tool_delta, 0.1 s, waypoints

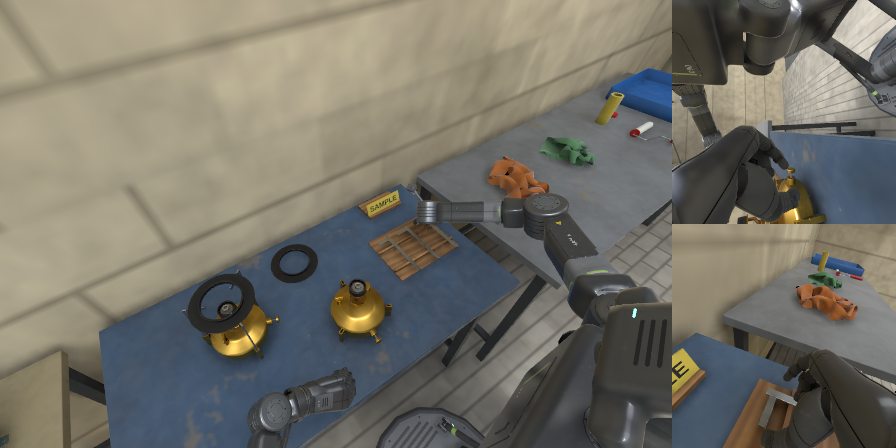R 290 882 823, -21 91 36, 85 -1 53, 45, tips 15 5 124, 15 88 126, 6 43 74, -10 40 66, -21 39 60. L -31 841 242, 18 71 69, -98 6 19, 15, tips 15 -26 124, 15 -67 125, 6 -43 74, -10 -40 66, -21 -39 60. Base. Camera 939, -4 74 67, 100 5 0

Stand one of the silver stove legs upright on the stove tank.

R498502530500500499499i500500500m500500500r500500500l501500499 L499500500500500500501t500499500i500501500m500500500r500500499l500500500 B500500500
